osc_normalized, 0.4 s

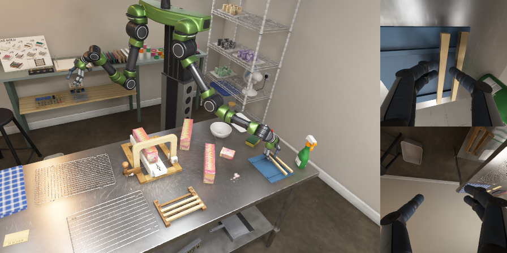R 548 -317 301, 64 0 -77, 0 100 0, 79, tips 0 -48 146, 12 48 147, -12 48 147. L -71 887 39, -15 20 -97, -88 41 22, 20, tips 0 19 145, 12 -18 146, -12 -18 147. Base. Camera 1222 1229 1078, -64 -51 -58, -66 74 8

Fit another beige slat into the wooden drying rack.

[0.000, 0.000, 0.000, 0.000, 0.000, 0.000, -0.25, 0.000, 0.000, 0.000, 0.000, 0.000, 0.000, 0.000, 0.000, 0.000, 0.001, -0.003, -0.034, 0.000, 0.000, 0.000, 0.68, 0.000, 0.000, 0.000, 0.000, 0.000, 0.000, 0.000, 0.000, 0.000, 0.000, 0.000, 0.000]
